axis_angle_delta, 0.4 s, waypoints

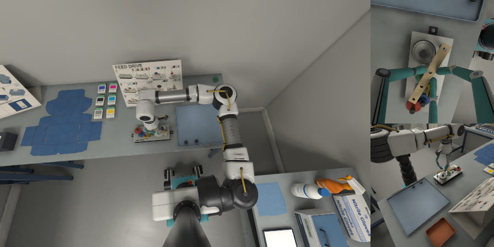R 421 134 892, 0 0 -100, -93 37 0, 18, tips 0 -18 199, 11 9 198, -11 9 198. Base. Camera 109 -10 1788, 36 -4 -93, -12 -99 0

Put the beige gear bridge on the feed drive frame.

position: 0.0 0.0 -1.2; rotation: -0.12 0.47 0.87 0.4; gripper: 0.3; thumb: 0.0 0.7 -0.2; index: -0.2 -0.4 -0.1; middle: 0.3 -0.5 -0.1
base: 0.0 -0.1 0.0
